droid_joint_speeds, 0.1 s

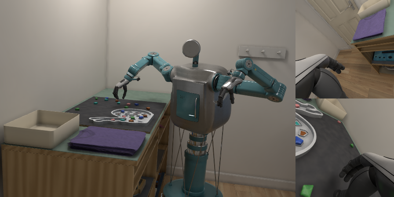R joints 64 119 -64 137 66 -46 53, 365 -457 937, 0 0 -100, 97 -26 0, 29, tips 15 25 124, 24 69 125, 6 69 125. L joints 115 104 -68 126 94 -87 23, 369 441 1080, 0 0 -100, -100 0 0, 96, tips 15 12 123, 21 -106 124, 4 -106 125. Torso joints 229. Base. Camera 1706 1303 1406, -66 -72 -21, -74 67 5

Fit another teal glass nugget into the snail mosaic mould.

[0.13, 0.47, -0.46, 0.03, -0.45, -0.24, 1.16, 0.69, 0.000, 0.000, 0.000, 0.000, 0.000, 0.000, 0.000, 0.000, 0.000, 0.00, 0.00, 0.00, 0.00, 0.00, 0.00, -0.01, 0.00, 0.000, 0.000, 0.000, 0.000, 0.000, 0.000, 0.000, 0.000, 0.000, 0.000, 0.000, 0.000, 0.00]
